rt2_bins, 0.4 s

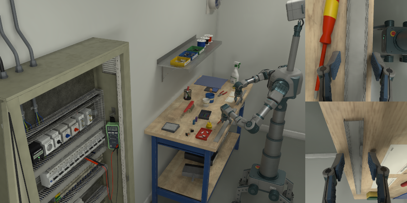R 419 -358 23, 0 -38 -93, 100 -1 0, 44. L 418 119 16, 0 -50 -87, -100 1 0, 56. Base. Camera -97 2645 1427, 40 -81 -43, -90 -44 -1

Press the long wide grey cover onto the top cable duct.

0 128 128 125 128 128 128 139 128 128 128 128 128 128 106 128 128 128
